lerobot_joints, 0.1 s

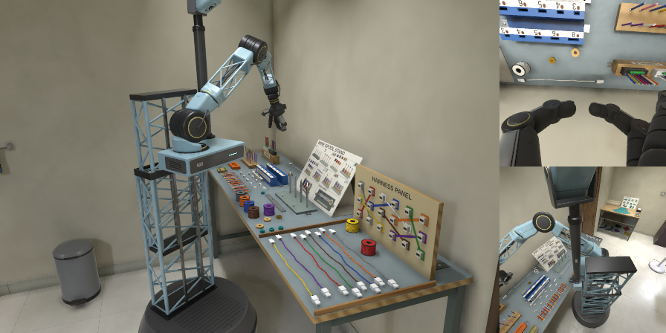R joints -80 48 32 83 -43 52 -20, -40 819 265, 12 21 -97, -85 53 1, 20, tips 0 -23 158, 30 125 156, 0 20 160, -30 125 156. Torso joints 616. Base. Camera 1304 -1020 719, -63 72 -29, 76 65 -4
{"j1.pos": -80.0, "j2.pos": 47.5, "j3.pos": 32.3, "j4.pos": 82.6, "j5.pos": -43.3, "j6.pos": 51.7, "j7.pos": -20.1, "grip.pos": 13, "thumb_x.pos": 0.0, "thumb_y.pos": -23.1, "thumb_z.pos": 158.1, "index_x.pos": 30.3, "index_y.pos": 125.3, "index_z.pos": 156.4, "middle_x.pos": 0.0, "middle_y.pos": 20.0, "middle_z.pos": 160.3, "ring_x.pos": -30.3, "ring_y.pos": 125.3, "ring_z.pos": 156.4, "t1.pos": 616.0, "forward.pos": 0.0, "left.pos": 0.0, "turn_left.pos": 0.0}

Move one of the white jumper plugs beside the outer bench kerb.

{"j1.pos": -79.9, "j2.pos": 47.4, "j3.pos": 32.4, "j4.pos": 82.4, "j5.pos": -43.1, "j6.pos": 52.0, "j7.pos": -20.4, "grip.pos": 13, "thumb_x.pos": 0.0, "thumb_y.pos": -22.8, "thumb_z.pos": 158.0, "index_x.pos": 30.3, "index_y.pos": 125.2, "index_z.pos": 156.5, "middle_x.pos": 0.0, "middle_y.pos": 20.7, "middle_z.pos": 160.6, "ring_x.pos": -30.3, "ring_y.pos": 125.2, "ring_z.pos": 156.5, "t1.pos": 591.3, "forward.pos": 0.0, "left.pos": 0.0, "turn_left.pos": 0.0}
